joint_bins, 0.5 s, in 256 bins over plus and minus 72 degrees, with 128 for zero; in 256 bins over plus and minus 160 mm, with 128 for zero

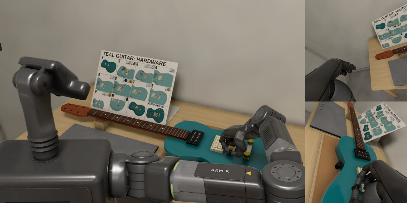R joints 71 116 -70 106 129 -59 -54, 302 -515 108, 1 1 -100, 81 59 1, 1, tips 18 35 106, 19 57 108, 6 45 62, -10 42 56, -22 42 51. L joints 138 51 -68 94 96 -115 46, 387 268 461, 1 -1 -100, -100 0 -1, 96, tips 15 12 123, 21 -106 124, 4 -106 125, -13 -107 122, -28 -104 102. Torso joints 226. Base. Camera -529 -264 817, 86 2 -51, 1 -100 -2

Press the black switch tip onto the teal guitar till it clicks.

133 127 117 98 137 113 100 0 128 128 128 128 128 128 128 128 128 128 128 128 128 128 128 128 128 128 128 128 128 128 255 128 128 128 128 128 128 128 128 128 128 128 128 128 128 128 128 128 128 128
